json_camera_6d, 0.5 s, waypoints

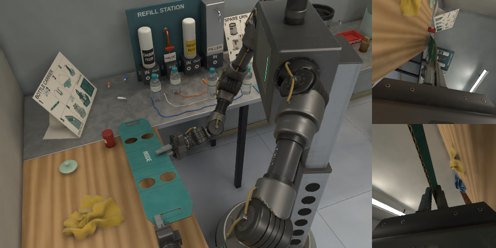R -115 127 1397, -83 34 -44, 15 90 41, 13. L -89 307 1065, -32 -45 83, -11 -85 -51, 2. Base. Camera 1144, -5 -75 -66
{"right": {"position": [-0.115, 0.127, 1.397], "rotation": [-0.534, -0.277, 0.799, 0.150, 0.899, 0.412], "gripper": 0.013}, "left": {"position": [-0.089, 0.307, 1.065], "rotation": [-0.940, 0.257, -0.223, -0.114, -0.855, -0.506], "gripper": 0.002}, "base": [0.000, 0.000, 0.000]}

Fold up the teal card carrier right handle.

{"right": {"position": [-0.117, 0.121, 1.402], "rotation": [-0.535, -0.284, 0.796, 0.149, 0.895, 0.420], "gripper": 0.034}, "left": {"position": [-0.089, 0.307, 1.065], "rotation": [-0.942, 0.256, -0.218, -0.115, -0.855, -0.506], "gripper": 0.000}, "base": [0.000, 0.000, 0.000]}
